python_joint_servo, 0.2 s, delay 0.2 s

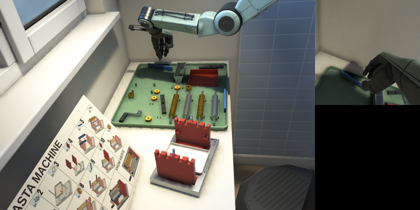R joints -30 43 51 -36 -94 88, 718 229 93, 0 1 -100, 48 -88 -1, 16, tips 19 39 149, 30 73 150, 8 74 150, -14 48 80. Torso joints 689. Base. Camera -371 912 720, 70 -40 -59, -56 -82 -11
arm.servo_j([-0.523, 0.756, 0.896, -0.634, -1.647, 1.544])
arm.gripper.move(0.016)
arm.move_thumb(0.019, 0.039, 0.149)
arm.move_index(0.030, 0.073, 0.150)
arm.move_middle(0.008, 0.074, 0.150)
arm.move_ring(-0.014, 0.048, 0.080)
torso.move(0.689)
base.move(0.000, 0.000, 0.000)

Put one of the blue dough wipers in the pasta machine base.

arm.servo_j([-0.523, 0.757, 0.874, -0.633, -1.630, 1.556])
arm.gripper.move(0.015)
arm.move_index(0.031, 0.073, 0.150)
